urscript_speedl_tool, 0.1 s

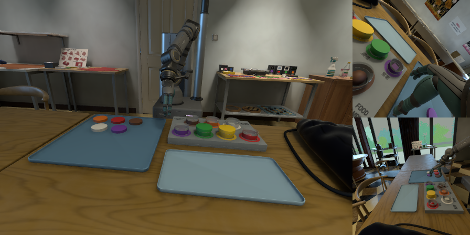R -21 210 628, 0 100 -1, -9 -1 -100, 77, tips 12 -6 105, 20 84 105, 5 84 106. Base. Camera 299, 2 36 93, 100 -4 0

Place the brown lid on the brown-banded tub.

speedl(in_tool([-0.232, -0.037, 0.023, 0.01, 0.01, 0.45]), a=5)
rq_move(10)
set_thumb([0.000, 0.000, 0.000])
set_index([0.000, 0.000, 0.000])
set_middle([0.000, 0.000, 0.000])
set_base([0.000, 0.000, 0.00])
